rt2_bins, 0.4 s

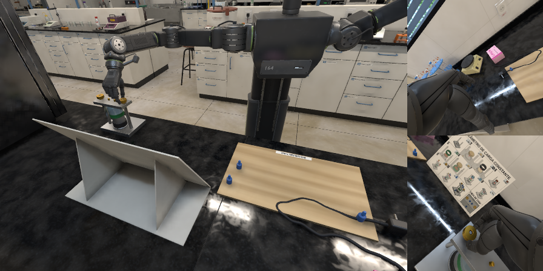R 288 -657 1059, 0 3 -100, 100 -3 0, 14, tips 10 21 104, 12 57 105, 6 38 59, -8 34 52, -18 34 47. L 443 289 1239, 0 0 -100, -100 0 0, 81, tips 13 10 103, 18 -89 104, 3 -90 105, -11 -90 102, -24 -88 86. Base. Camera 993 -232 1424, -79 -11 -60, -11 99 -5

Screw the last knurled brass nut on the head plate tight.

0 128 129 128 128 128 128 188 127 125 128 127 130 128 128 128 128 128 128 128 128 128 128 128 129 128 128 128 128 0 128 128 128 128 128 128 128 128 128 128 128 128 128 128 128 128 128 128
